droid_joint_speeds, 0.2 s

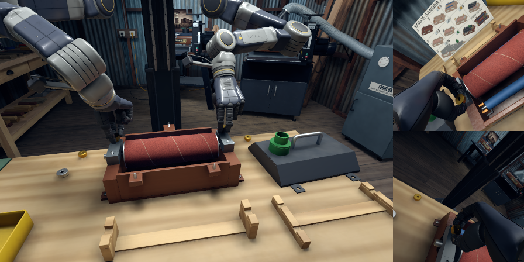R joints 28 82 -105 68 116 -98 -132, 425 -154 119, 0 1 -100, -99 15 0, 18, tips 14 31 124, 24 64 125, 6 64 125, -10 42 56, -22 41 51. L joints 56 66 -109 120 26 -75 72, 424 145 119, -1 2 -100, -100 5 1, 18, tips 15 -30 124, 24 -63 125, 6 -63 125, -10 -42 57, -22 -41 51. Torso joints 676. Base. Camera 936 -27 397, -86 16 -48, 19 98 0

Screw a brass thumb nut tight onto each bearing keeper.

[0.66, -0.13, 0.12, 0.33, 0.27, 0.74, 1.36, 0.97, 0.000, 0.000, 0.000, 0.000, 0.000, 0.000, 0.000, 0.000, 0.000, 0.002, 0.008, -0.004, 0.000, 0.000, 0.000, 0.35, 0.85, -0.28, -0.26, 1.30, 1.96, -2.05, 0.97, 0.000, 0.000, 0.000, 0.000, 0.000, 0.000, 0.000, 0.000, 0.000, 0.000, 0.000, 0.000, 0.000, 0.000, 0.000, 0.001, 0.000, 0.000, 0.00]
